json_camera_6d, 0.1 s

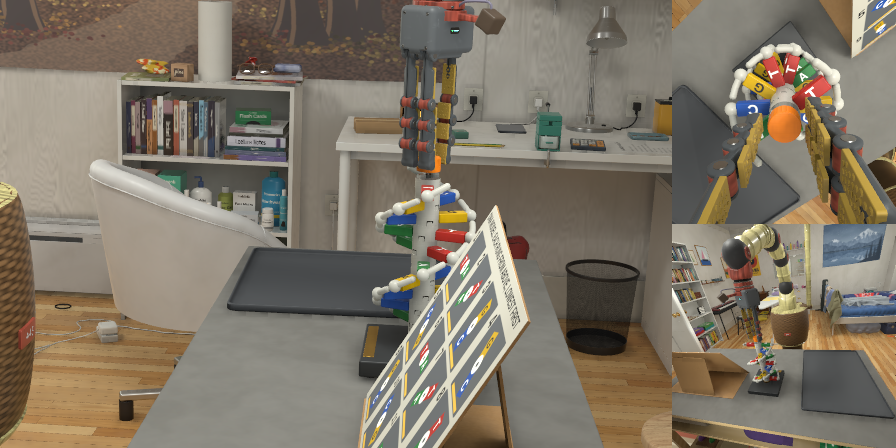R 120 -94 1415, -3 97 23, -65 15 -74, 39. Camera 527, 3 -97 -24
{"arm": {"position": [0.120, -0.094, 1.415], "rotation": [0.757, 0.176, -0.630, -0.653, 0.155, -0.741], "gripper": 0.039}}

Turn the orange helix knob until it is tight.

{"arm": {"position": [0.120, -0.094, 1.415], "rotation": [0.789, 0.167, -0.591, -0.613, 0.163, -0.773], "gripper": 0.000}}
